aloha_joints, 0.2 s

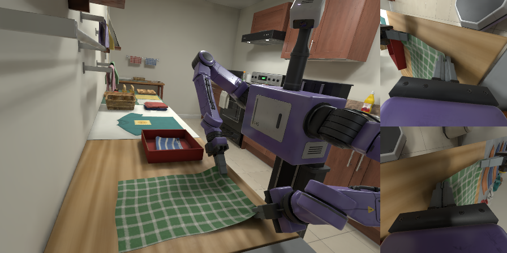R joints 127 21 40 132 -11 0 20, 325 45 21, -1 69 -72, -1 72 69, 6. L joints 114 109 52 131 -40 -80 36, 323 267 22, 1 -71 -71, 0 71 -71, 5. Torso joints 647. Base. Camera 690 623 393, -33 -90 -30, -94 31 11
[1.983, 1.910, 0.907, 2.282, -0.692, -1.394, 0.631, 0.05, 2.216, 0.374, 0.702, 2.306, -0.188, 0.006, 0.341, 0.07, 0.647, 0.000, 0.000, 0.000]

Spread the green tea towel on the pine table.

[1.979, 1.921, 0.911, 2.287, -0.692, -1.403, 0.632, 0.00, 2.218, 0.374, 0.700, 2.311, -0.188, 0.008, 0.340, 0.05, 0.647, 0.000, 0.000, 0.000]
